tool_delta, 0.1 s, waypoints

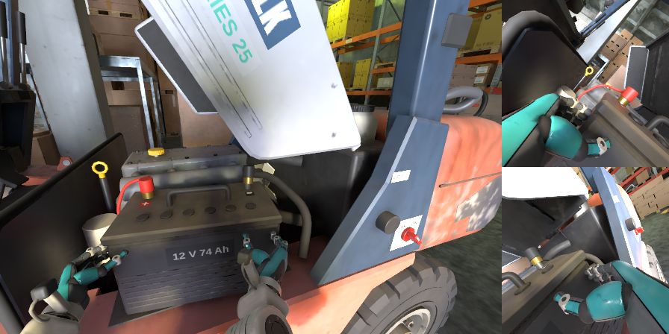R 12 246 296, -46 7 88, 89 0 46, 46, tips 25 10 81, 11 66 83, 1 66 82, -8 70 80, -19 68 68. L -232 247 273, 47 -9 88, 88 -1 -47, 31, tips 12 -6 82, 13 -47 82, 2 -49 82, -8 -48 80, -18 -46 72. Head -20 20. Camera 395, 0 34 94, 100 0 0

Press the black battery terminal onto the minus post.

R501504514504500500502t500500500i503503500m501503501r500500500l500501499 L499499505500499499485t500485498i500501500m501501501r499501500l500500500 E499504
